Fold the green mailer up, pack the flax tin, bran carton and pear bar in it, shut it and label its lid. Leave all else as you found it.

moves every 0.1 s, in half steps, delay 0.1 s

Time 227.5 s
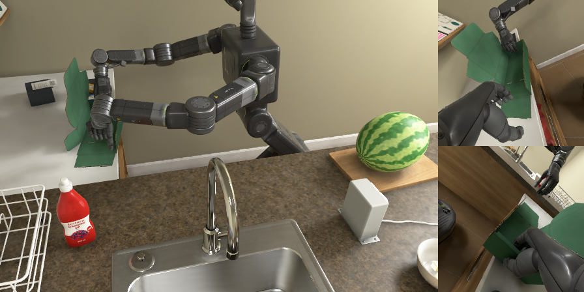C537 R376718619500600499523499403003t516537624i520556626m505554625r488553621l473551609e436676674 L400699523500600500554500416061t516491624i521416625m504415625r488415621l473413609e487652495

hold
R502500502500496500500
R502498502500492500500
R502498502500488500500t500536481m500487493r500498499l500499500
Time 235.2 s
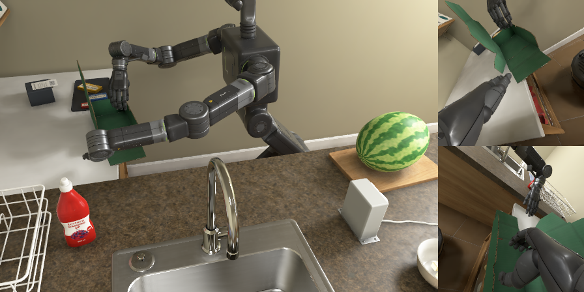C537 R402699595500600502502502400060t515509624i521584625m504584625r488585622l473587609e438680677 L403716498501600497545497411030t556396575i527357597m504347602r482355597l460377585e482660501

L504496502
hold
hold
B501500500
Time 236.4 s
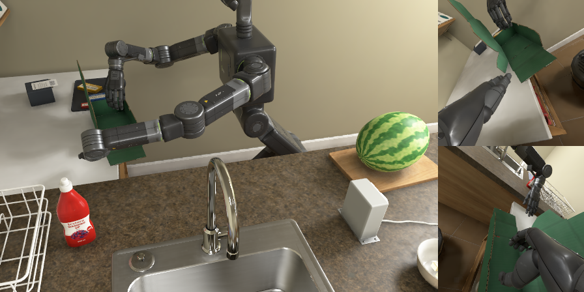C537 R398699596500600502502502400060t515509624i521584625m504584625r488585622l473587609e434680677 L398716499501600497545497411030t556396575i527357597m504347602r482355597l460377585e479660501

B510497500
B510496500
B510496499
B510497500
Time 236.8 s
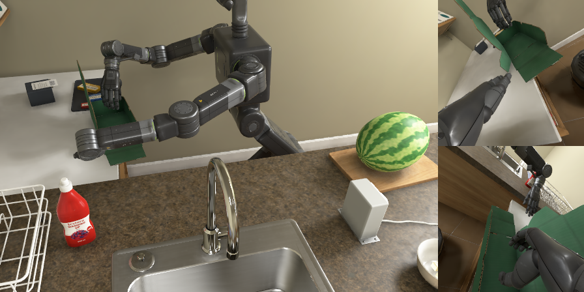C537 R393699596500600502502502400060t515509624i521584625m504584625r488585622l473587609e430680678 L394716499501600497545497411030t556396575i527357597m504347602r482355597l460377585e474660501

B510497500
R502498502 B509497500
B509497499
B509497499
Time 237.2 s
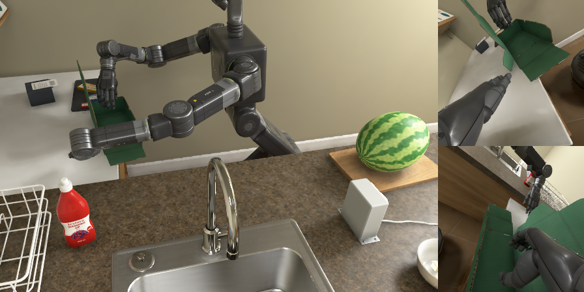C537 R389699597500600502501502400060t515509624i521584625m504584625r488585622l473587609e426680678 L389716500501600497545497411030t556396575i527357597m504347602r482355597l460377585e470660502

B508497500
B507497500
B506498500
B505498500
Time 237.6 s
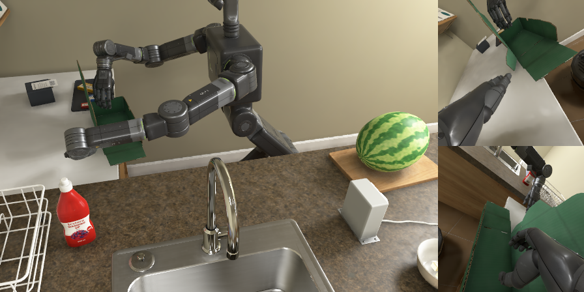C537 R385699597500600502501502400060t515509624i521584625m504584625r488585622l473587609e422680679 L386716500501600497545497411030t556396575i527357597m504347602r482355597l460377585e466660502

B504498500
B503499500
hold
hold
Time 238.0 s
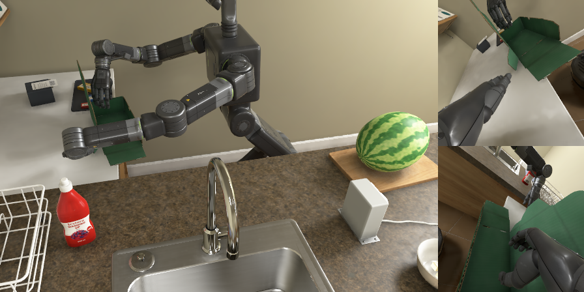C537 R383699598500600502501502400060t515509624i521584625m504584625r488585622l473587609e420680679 L384716501501600497545497411030t556396575i527357597m504347602r482355597l460377585e464660502

B501499500
B502499500
B503499499
B503499499
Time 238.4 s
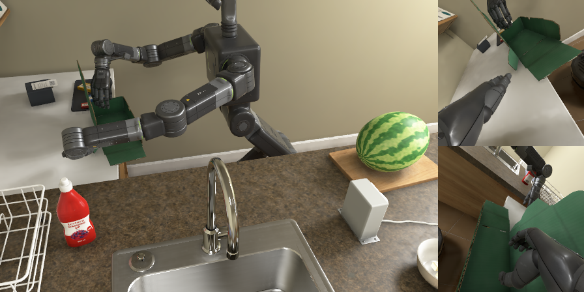C537 R383699598500600502501502400060t515509624i521584625m504584625r488585622l473587609e420680679 L384716501501600497545497411030t556396575i527357597m504347602r482355597l460377585e463660502

B504499500
B504499500
B505498500
B505498500
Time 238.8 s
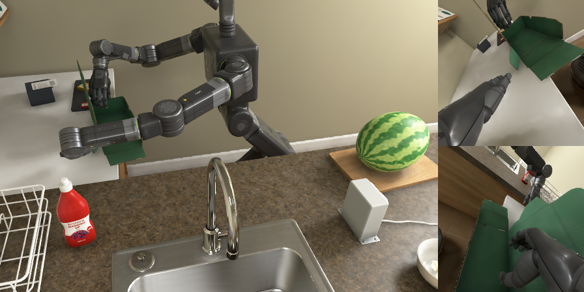C537 R381699598500600502501502400060t515509624i521584625m504584625r488585622l473587609e418680679 L381716501501600497545497411030t556396575i527357597m504347602r482355597l460377585e461660502

B504499500
B504499500
B504499500
B503499500
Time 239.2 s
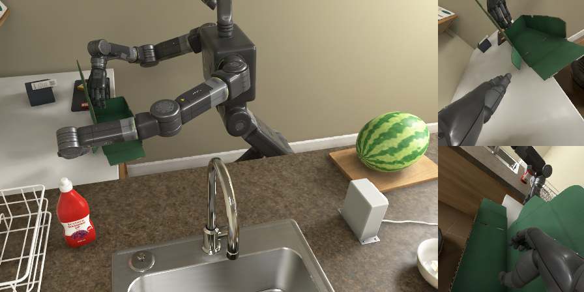C537 R379699598500600502501502400060t515509624i521584625m504584625r488585622l473587609e416680679 L380716501501600497545497411030t556396575i527357597m504347602r482355597l460377585e459660503

hold
hold
hold
hold
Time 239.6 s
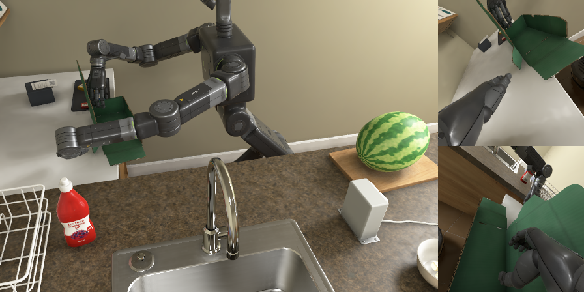C537 R379699598500600502501502400060t515509624i521584625m504584625r488585622l473587609e415680679 L379716501501600497545497411030t556396575i527357597m504347602r482355597l460377585e459660503

hold
hold
R504506504500494500500 L523496510496496498500
R507514505500488500500 L546496516491492495500
R509520505500486500500 L562496520489488493500
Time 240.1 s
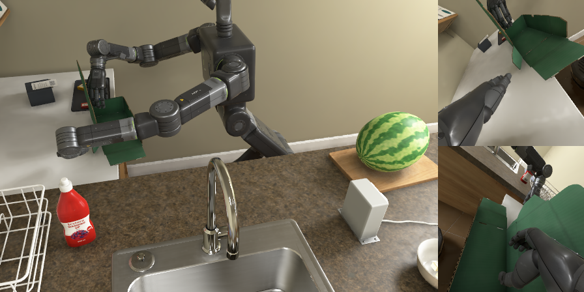C537 R378699598500600502502502400060t515509624i521584625m504584625r488585622l473587609e415680679 L380716502502600496545496411030t556396575i527357597m504347602r482355597l460377585e460660501

R509524505500484500500 L569494524489486493500
R509538507500480500500 L584494534487484491500
R509552509500476500500 L595492545487482489500e584476452
R509560507500478500500 L598492557485484489500e571476463
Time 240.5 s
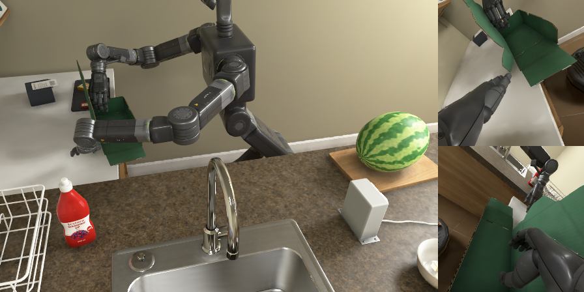C537 R380705599500600503514503401060t515509624i521584625m504584625r488585622l473587609e416683679 L393715505507599488553486417030t556396575i527357597m504347602r482355597l460377585e477658488

R507566505500484500500 L591498568485486487500e550480477
R504572504500492500500 L579516575482490484500e523488490
R502566504 L561526567482494484500
R500548504 L534530541
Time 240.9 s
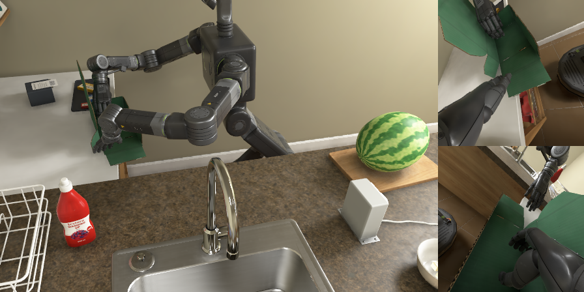C537 R381718600500600503525503403060t515509624i521584625m504584625r488585622l473587609e419687679 L411716517516596478560473424030t556396575i527357597m504347602r482355597l460377585e488654483

R500524502 L511524515496498496500
R502514502 L504524502
R500518502 L498520498500502500500
R496518502502504500500m500501501 L485512495500504500500
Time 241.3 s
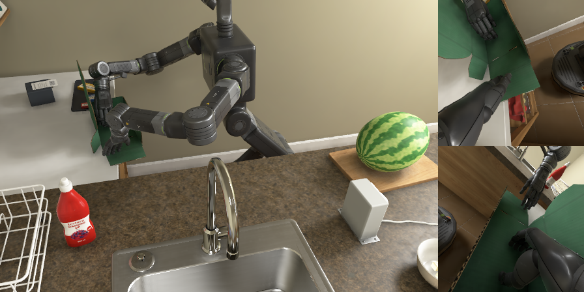C537 R381723600499600502525502403059t515509624i521583625m504583625r488585622l473587609e420690679 L416721522521594473559466427030t556396575i527357597m504346602r482355597l460377585e487655483

R494518501504506500500i500502500 L473508491500508498500m500501501
R490518499504510502500m500502501 L463506489498510496500
R486518499504512502500i500503501m500503501 L454506486498510496500m498501501
R486518499504514500500i499504501 L450504485498512496500m496501501
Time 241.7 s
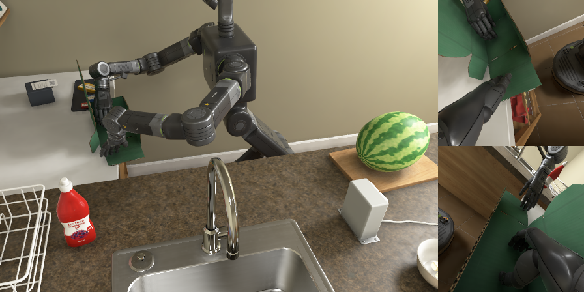C537 R381724599500600501522501403057t515509624i522582625m504582625r488585622l473587609e420691679 L412722520519595474556468424030t556396575i527357597m507346601r482355597l460377585e484656485

R486518499504514500500t499500500i499505501m499504501 L450504485496512496500m496501501
R486518497506514499500m499504501 L451504487496512498500m495501501
R486518497506514501500i498506500 L451504487496512498500m495501501
R488518497506512501500 L454506486496510498500m495501502e456498526
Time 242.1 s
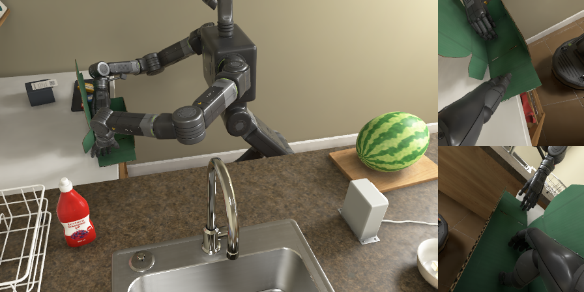C537 R378724599500600500514500401058t515510624i522582625m504583625r488585622l473587609e420691679 L403722517517595472550468420030t556396575i527357597m507347602r482355597l460377585e477657488

R490518499506510501500i498506500m500504501 L459504490496508496500
R490518499506510499500i498506500 L465504491496508498500m496501501
R492518499504508500500i498506500 L473506495496506498500m495501500
Lm495500500
